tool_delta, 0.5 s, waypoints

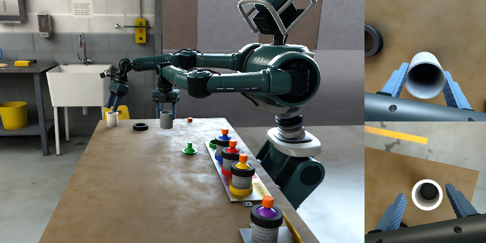R -328 398 1524, -31 93 -20, -51 1 86, 69. L -65 409 1427, 3 99 10, 96 0 -30, 57. Base. Camera 490, 0 29 96, 100 -1 0

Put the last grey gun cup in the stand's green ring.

R500500500 L415682476499500500490 B500500500
